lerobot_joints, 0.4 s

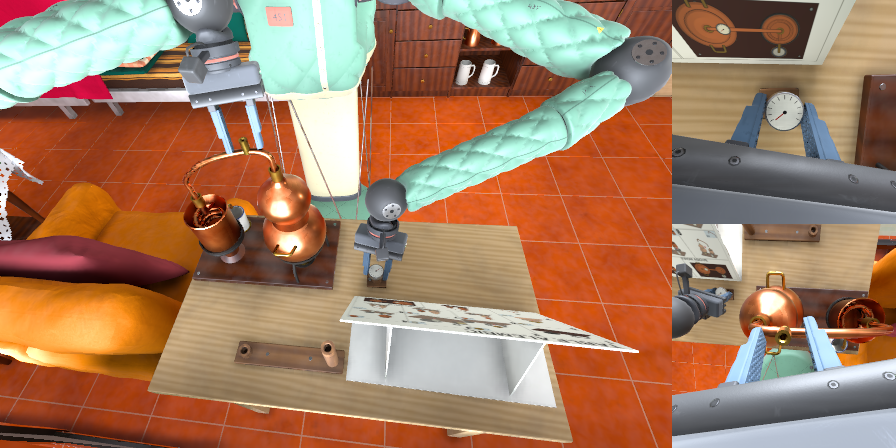R joints 90 40 -75 133 -100 98 80, 588 -55 405, 33 6 -94, 19 -98 0, 42. L joints 77 52 -104 122 -128 65 62, 659 179 52, 30 -9 -95, -31 -95 0, 38. Torso joints 707. Camera 1022 148 762, -58 -8 -81, -3 100 -8
{"right_j1.pos": 89.6, "right_j2.pos": 39.5, "right_j3.pos": -74.7, "right_j4.pos": 133.1, "right_j5.pos": -100.0, "right_j6.pos": 98.4, "right_j7.pos": 80.1, "right_grip.pos": 38, "left_j1.pos": 76.9, "left_j2.pos": 51.8, "left_j3.pos": -104.1, "left_j4.pos": 121.7, "left_j5.pos": -127.8, "left_j6.pos": 64.6, "left_j7.pos": 62.2, "left_grip.pos": 34, "t1.pos": 707.2}

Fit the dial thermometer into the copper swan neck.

{"right_j1.pos": 90.2, "right_j2.pos": 39.3, "right_j3.pos": -74.1, "right_j4.pos": 132.8, "right_j5.pos": -99.0, "right_j6.pos": 98.9, "right_j7.pos": 80.1, "right_grip.pos": 38, "left_j1.pos": 77.4, "left_j2.pos": 52.1, "left_j3.pos": -103.8, "left_j4.pos": 122.2, "left_j5.pos": -127.1, "left_j6.pos": 65.1, "left_j7.pos": 62.0, "left_grip.pos": 25, "t1.pos": 707.4}
